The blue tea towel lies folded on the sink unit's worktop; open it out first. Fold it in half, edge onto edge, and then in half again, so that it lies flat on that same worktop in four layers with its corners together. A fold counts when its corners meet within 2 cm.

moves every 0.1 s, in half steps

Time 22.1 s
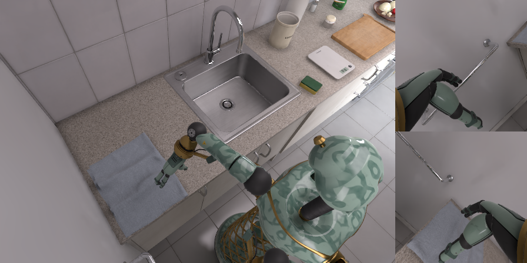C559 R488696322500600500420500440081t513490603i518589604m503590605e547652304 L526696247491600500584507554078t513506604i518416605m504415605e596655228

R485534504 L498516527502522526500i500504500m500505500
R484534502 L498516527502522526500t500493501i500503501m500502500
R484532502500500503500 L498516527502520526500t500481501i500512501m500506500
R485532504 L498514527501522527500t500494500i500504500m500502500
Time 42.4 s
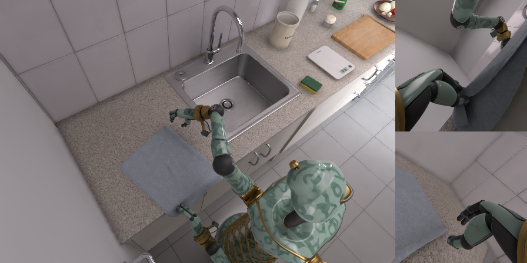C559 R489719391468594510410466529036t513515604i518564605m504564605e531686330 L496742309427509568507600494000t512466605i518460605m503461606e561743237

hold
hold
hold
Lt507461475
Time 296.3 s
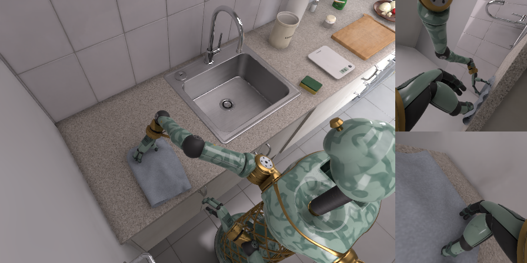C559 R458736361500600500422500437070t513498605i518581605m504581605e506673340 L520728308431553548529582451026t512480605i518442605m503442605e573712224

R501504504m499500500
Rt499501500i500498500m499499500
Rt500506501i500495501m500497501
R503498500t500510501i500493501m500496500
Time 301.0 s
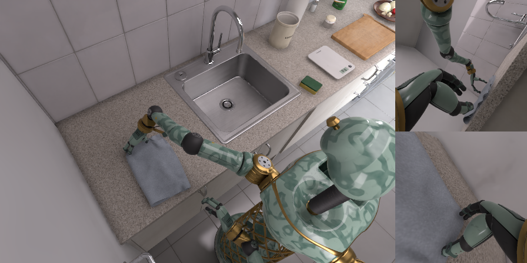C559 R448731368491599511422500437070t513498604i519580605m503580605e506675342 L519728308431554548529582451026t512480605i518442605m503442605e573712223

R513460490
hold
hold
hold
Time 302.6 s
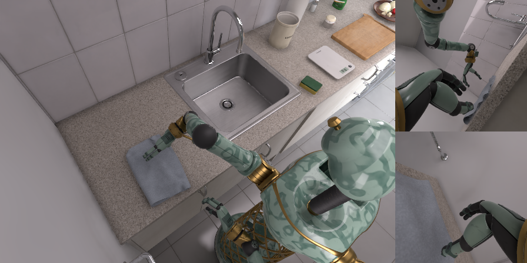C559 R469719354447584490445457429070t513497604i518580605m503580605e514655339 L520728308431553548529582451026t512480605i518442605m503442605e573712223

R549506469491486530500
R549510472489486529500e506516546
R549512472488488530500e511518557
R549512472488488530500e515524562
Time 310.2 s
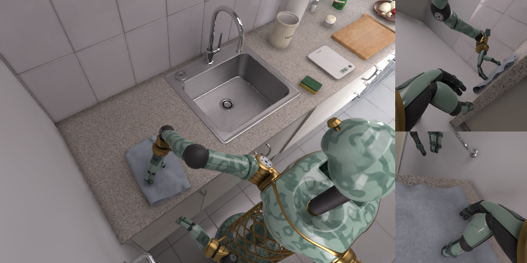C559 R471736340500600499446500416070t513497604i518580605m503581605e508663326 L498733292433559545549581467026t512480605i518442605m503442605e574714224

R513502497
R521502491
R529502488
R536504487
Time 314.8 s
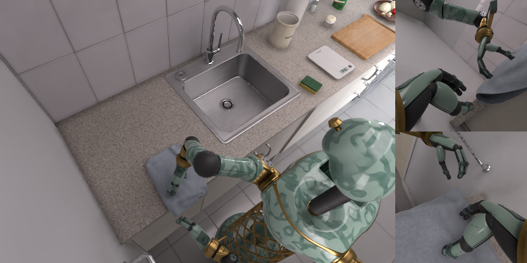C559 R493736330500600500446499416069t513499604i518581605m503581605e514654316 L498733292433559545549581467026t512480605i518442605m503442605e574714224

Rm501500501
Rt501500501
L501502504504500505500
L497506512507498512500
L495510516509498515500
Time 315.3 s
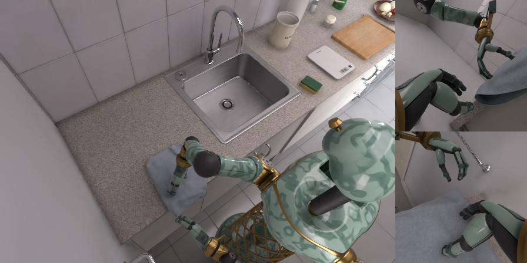C559 R493736330500600499446499416069t513498604i518580605m503581605e514654316 L497733294429553547544585470026t512480605i518442605m503442605e576719227

L495512519509498515500
L495512519509498515500
L495508519509498515500
Rt500499500 L498504514506500511500
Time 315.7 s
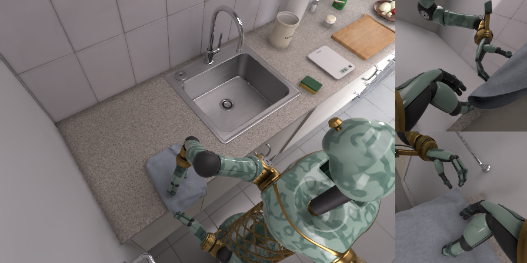C559 R493736330500600499446499416069t513499605i518580605m504581605e514654316 L495736298424542549535591477026t512480605i518442605m503442605e575723235

hold
L504500499501500502500
hold
hold
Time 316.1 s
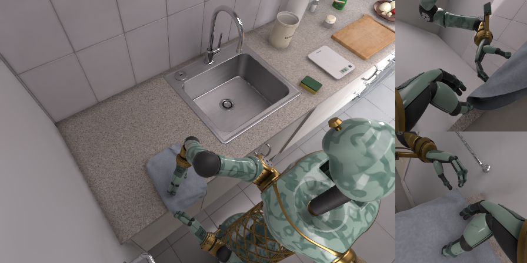C559 R493736330500600499446499416070t513498605i518580605m504581605e514654316 L495736298423541550534591478026t512480605i518442605m503442605e574723236

L498502507
L494502515
L492502516
L494504515499500498500
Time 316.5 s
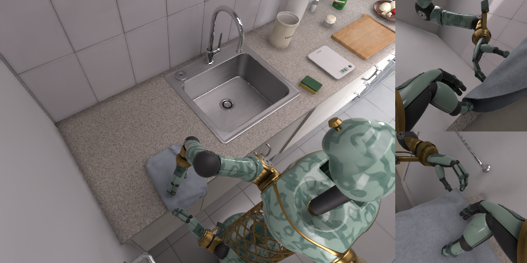C559 R493736330500600499446499416070t513498605i518580605m504581605e514654316 L493737301423541549534591478026t512480605i518442605m503442605e573722239

L494502512
Rm500501500 L496500511
L496498511
L496496511
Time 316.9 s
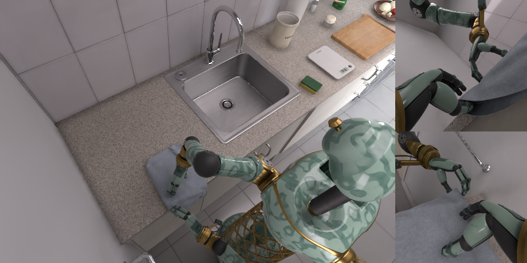C559 R493736330500600499446499416070t513498605i518580605m503581605e514654316 L491737304424541549535591477026t512480605i518442605m503442605e571721243

L498494507
L500492503
L501490502
L502490503
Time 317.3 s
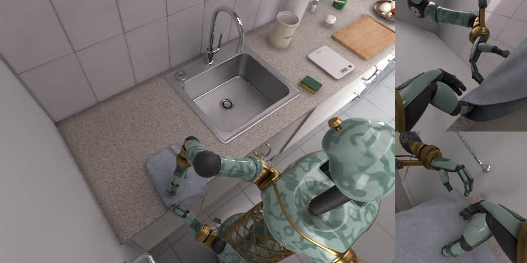C559 R493736330500600500446500416070t513498605i518580605m503581605e514654316 L490735305424541549535591477026t512480605i518442605m503442605e570721244

L502490503
Rm500500501 L502488503
L502488503
L502490503
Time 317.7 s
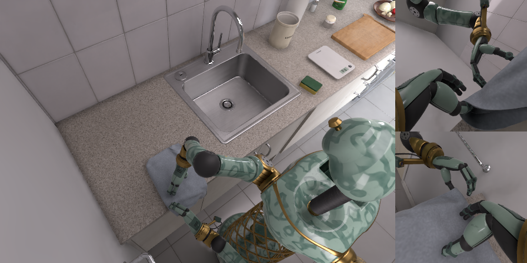C559 R493736330500600500446499416070t513498605i518580605m503581605e514654316 L490733306424542549535591477026t512480605i518442605m503442605e570720244

hold
L504496502
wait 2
L504500499
hold
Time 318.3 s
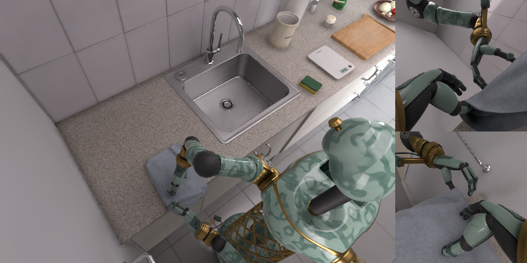C559 R493736330500600499446499416070t513498605i518580605m503581605e514654316 L490733306424541549535591477026t512480605i518442605m503442605e570720244

Rm501500500 L505498504
L505496506
L505496506501500502500
L511496507
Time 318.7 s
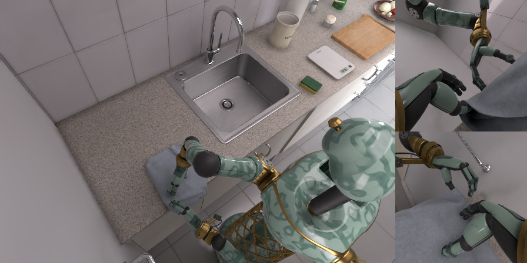C559 R493736330500600500446499416070t513498605i518580605m504581605e514654316 L490732307423541549534591478026t512480605i518442605m503442605e570720245

L515496509501502502500
Rt499500500 L517498509501504502500
L519498511500504500500e507508502
L519498511500504500500
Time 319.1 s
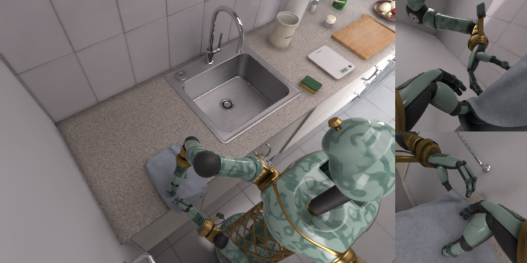C559 R493736330500600500446500416070t512498605i518580605m504581605e514654316 L493732310424540551534591478026t512480605i518442605m503442605e571722244

L520498510501504502500
Rm500501501 L521500511501504502500
L520500512500506500500
L520498512500506500500
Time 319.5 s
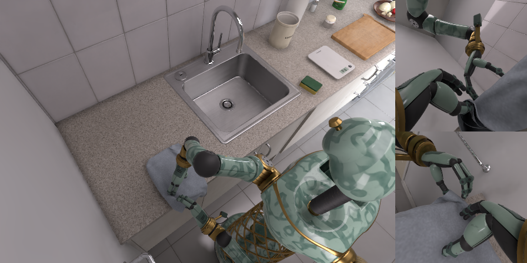C559 R493736330500600500446499416070t512498605i518580605m503581605e514654316 L497732313426540554532592477026t512480605i518442605m503442605e572723244

Rt500499500 L520498512501506502500
R502504499 L521498514501506502500
L520498512500506503500
Rt501500500 L521500511
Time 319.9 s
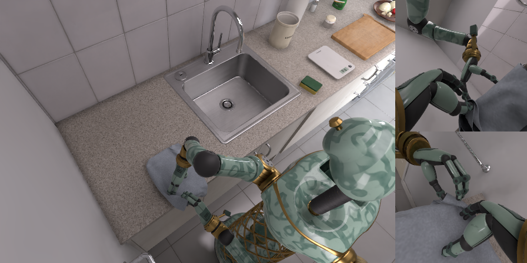C559 R493736330500600499446499416070t512498605i518580605m503581606e514654316 L501732316428539558530592476026t512480605i518442605m503442605e573724244

L519500511500504500500
L517498509502506499500
Rm500501500 L516498511501506502500
L516498511
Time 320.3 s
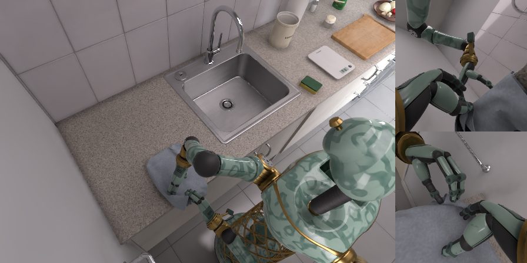C559 R493736330500600499446499416070t513498605i518580605m503580605e514654316 L504732318430538560529592475026t512480605i518442605m503442605e573724243

L517498509500504500500
R503502500 L515498506500504500500
L508498504
hold
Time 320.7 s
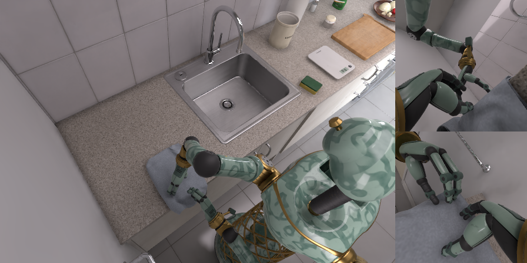C559 R493736330500600500446500416070t513498605i518580605m504581605e514654316 L506731319431538561528592474026t512480605i518442605m503442605e574725243

R504504499
hold
hold
hold
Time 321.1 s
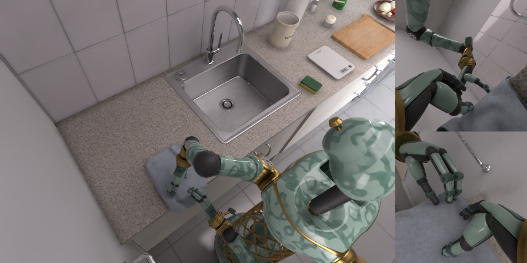C559 R493736330500600500446500416070t513498605i518580605m503581605e514654316 L506731319431538562528592475026t512480605i518442605m503442605e574725243

R503502500
hold
Rt500500499
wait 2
R501504502500498500500 L512498483
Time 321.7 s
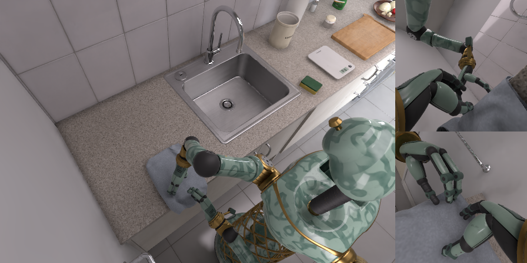C559 R493736330500600500446500416070t513498604i518580605m503581605e514654316 L506731319431538562528592475026t512480605i518442605m503442605e574725243

R500504503500496500500t500500501 L518496468e517508469
R498504504502496499500 L516498462
R496504505502496499500 L509500463500498500500
R496504508502494499500m500499500 L499502463496494495500
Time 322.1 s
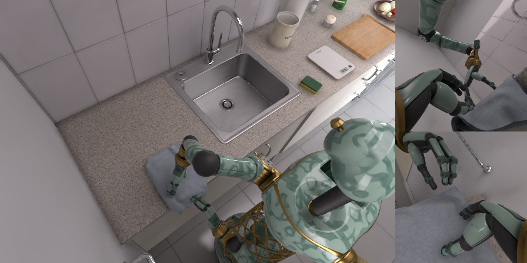C559 R492736330500600499449499414070t514498605i518580605m504581605e513655317 L509731312431538561529592475026t512480605i518442605m503442605e577726236

R496504511502492499500 L486504463491490489500
R496504511500492500500t498500500 L479504466489488486500
R496504511500494500500m499499501 L477504470490490487500
R497504510500494500500 L478504474494494492500e502502499
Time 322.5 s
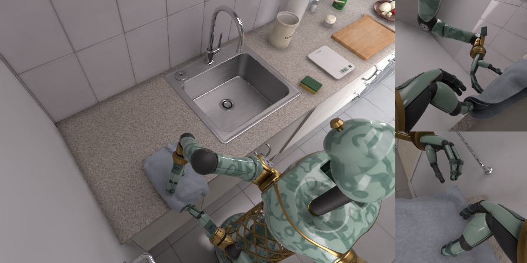C559 R491736332500600499454499411070t513498605i518580605m504581605e512656319 L504732303431549552540587471026t512480605i518442605m503442605e580727233

R498504507 L476504478e498502504
R499504506503496500500 L475504484
R499504506 L477504487
Rm499498500 L487502493
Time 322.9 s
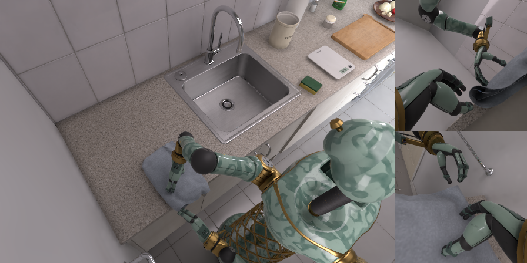C559 R490736333500600500456500410070t513498605i518580605m504581605e512656320 L498734300431550552540587470026t512480605i518442605m503442605e577725233

R500504503500500500500t498500499
hold
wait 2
Rt499500500
R501504502
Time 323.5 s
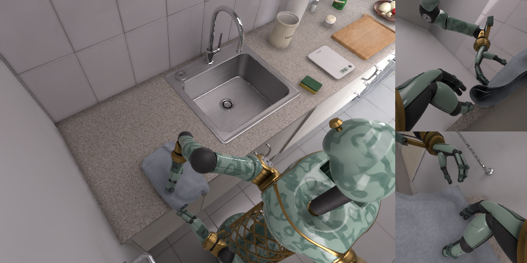C559 R490736333500600499456499410070t512498604i518580605m503581605e512656320 L498734300431550552540587471026t512480605i518442605m503442605e577724233

R499504506t499500501m499498501
R496502511i500501500
R492502516
R491504517t500501500m500498501
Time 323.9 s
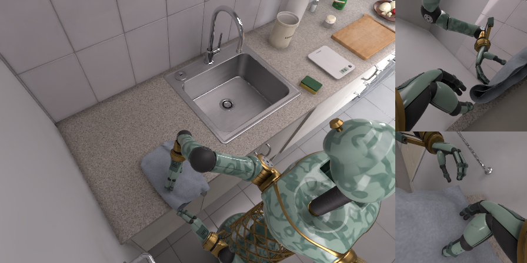C559 R489736335500600499456499410070t512498605i518581605m503581605e511657321 L498734299430550552540587471026t512480605i518442605m503442605e577724233

R493504513
R496504511i500499500
hold
R501502502t500499500
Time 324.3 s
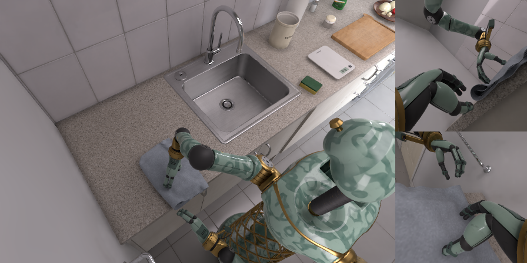C559 R487736337500600499456499410069t512499605i518581605m504581606e511658323 L498733299430550552540587471026t512480605i518442605m503442605e577724233

R501496502
R501494502m500498500
hold
Rm500500499
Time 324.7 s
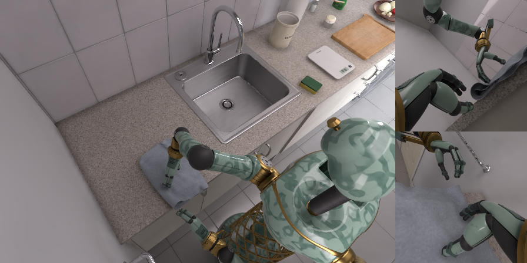C559 R487736337500600499456500410069t512498605i518580605m503579606e511657322 L497734300431550552541587470026t512480605i518442605m503442605e577725233

Rm500501499
Rm500502500
hold
Rm500501500
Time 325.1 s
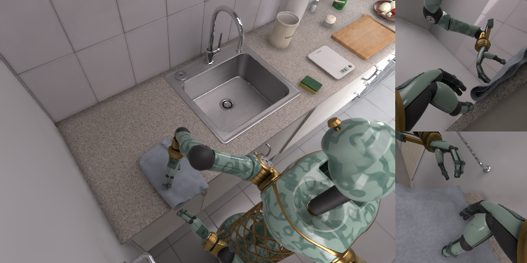C559 R487735337500600500456500410070t512498605i518580605m503581606e511657322 L498734299431550552540587471026t512480605i518442605m503442605e577725233

Le498504504
R504498499e500508497 Le501512504
Re505510496 L506496501e501520504
Re505512496 L506496501e502526506
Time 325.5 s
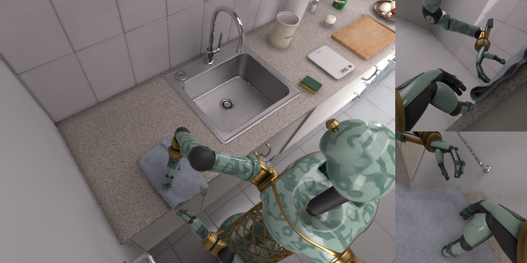C559 R487735337500600500456500410070t512498605i518580605m503581605e512658322 L498734300430550552540587471026t512480605i518442605m503442605e578727233

Re506516495 Le497522502
Re506518495 Le487508490
Re508520494 Le478496482
Re509520495 Le478494482
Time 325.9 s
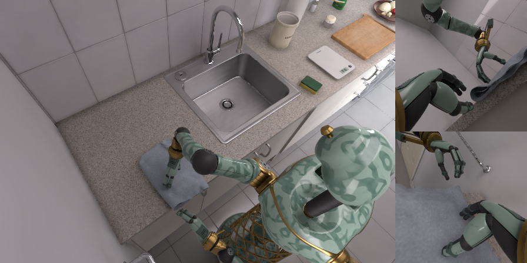C559 R487735337500600500456500410070t512498605i518580605m503581605e514661320 L498734300431550552540587470026t512480605i518442605m503442605e576730231

Re509520495 Le479496483
Re509522495 Le482498486
Re509522495 Le484500489
Re508522497 Le487500493
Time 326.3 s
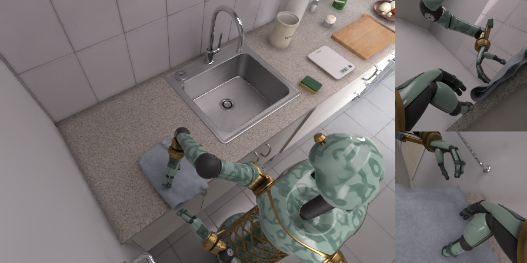C559 R487735337500600500456500410070t512498605i518580605m503581605e517665319 L498734300431550552541586470026t512480605i518442605m503442605e572729227

Re508522497 Le488500494
Re506520498 Le489502496
Re503518498 Le493502498
Re502514499 L504500499e494502499
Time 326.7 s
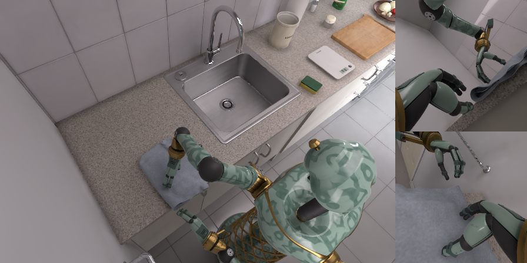C559 R487735337500600500456500410070t512498605i518580605m503581605e519668318 L498733300431550552541586470026t512480605i518442605m503442605e570729225

Le496504501
R503502500
hold
hold
